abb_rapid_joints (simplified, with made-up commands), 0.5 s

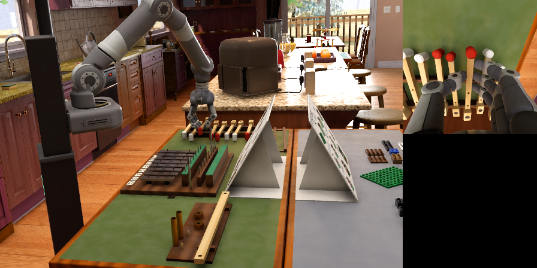R joints 3 44 25 101 -35 49 -126, 578 169 75, -5 3 -100, -83 55 6, 10, tips 0 -18 176, 30 16 178, 0 15 178, -30 15 178. Torso joints 788. Base. Camera -164 -1785 627, 34 90 -27, 93 -37 -6
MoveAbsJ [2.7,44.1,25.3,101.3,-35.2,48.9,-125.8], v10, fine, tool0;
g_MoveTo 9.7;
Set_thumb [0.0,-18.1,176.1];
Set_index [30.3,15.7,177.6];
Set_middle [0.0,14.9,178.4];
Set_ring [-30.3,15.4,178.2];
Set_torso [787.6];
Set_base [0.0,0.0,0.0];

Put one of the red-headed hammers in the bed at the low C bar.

MoveAbsJ [4.3,40.5,25.8,103.3,-33.7,50.2,-124.7], v60, fine, tool0;
g_MoveTo 0.0;
Set_thumb [0.0,-11.0,173.3];
Set_index [30.3,13.8,177.0];
Set_middle [0.0,10.4,177.2];
Set_ring [-30.3,12.9,177.6];
